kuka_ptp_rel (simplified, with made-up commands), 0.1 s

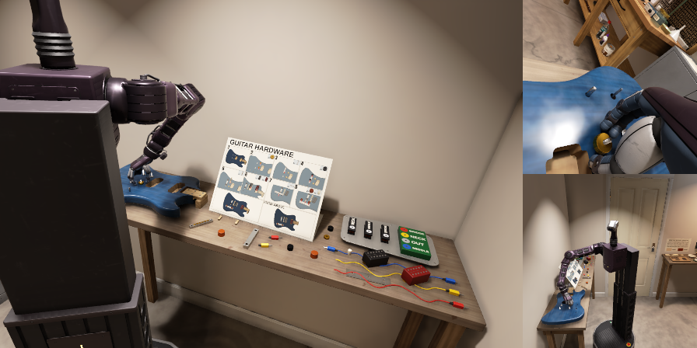R joints 83 22 -135 71 -21 35 77, 468 -51 65, 0 0 -100, -24 97 0, 28, tips 13 19 105, 20 60 106, 6 59 105, -8 34 55, -18 33 49. Torso joints 837. Base. Camera -672 -279 657, 87 -21 -44, -20 -98 7

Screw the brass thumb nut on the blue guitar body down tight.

PTP_REL {A1 -0.06, A2 -0.06, A3 0.03, A4 -0.16, A5 0.01, A6 0.09, A7 -0.01}
GRIP(21.5)
SET_thumb({thumb_x -0.2, thumb_y 5.6, thumb_z 0.1})
SET_index({index_x 0.0, index_y -6.3, index_z 0.0})
SET_middle({middle_x 0.7, middle_y -4.9, middle_z -0.2})
